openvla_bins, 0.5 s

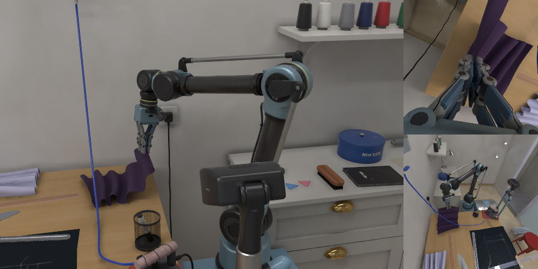R -213 48 1655, -13 95 28, -86 3 -51, 2. Camera 1636, 1 -93 -37

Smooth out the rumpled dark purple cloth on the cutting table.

132 84 58 111 60 112 0
